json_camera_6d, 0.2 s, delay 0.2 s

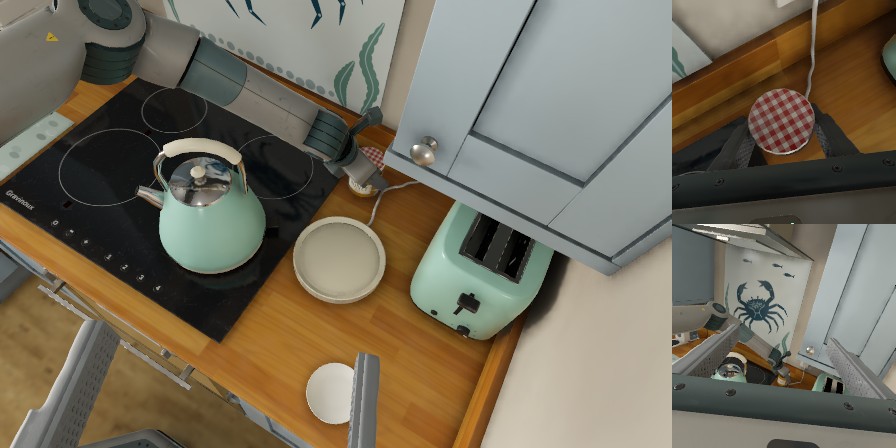R -55 73 225, 11 -81 57, 99 11 -4, 128. L 75 -112 966, 38 14 91, 61 71 -36, 71. Camera 811, 8 -51 -86
{"right": {"position": [-0.055, 0.073, 0.225], "rotation": [0.029, -0.575, -0.818, 0.993, 0.110, -0.042], "gripper": 0.128}, "left": {"position": [0.075, -0.112, 0.966], "rotation": [0.696, -0.693, -0.186, 0.608, 0.708, -0.359], "gripper": 0.071}}

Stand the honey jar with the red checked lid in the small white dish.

{"right": {"position": [-0.056, 0.073, 0.224], "rotation": [0.028, -0.573, -0.819, 0.993, 0.109, -0.043], "gripper": 0.128}, "left": {"position": [0.073, -0.125, 0.938], "rotation": [0.695, -0.694, -0.187, 0.609, 0.707, -0.360], "gripper": 0.061}}
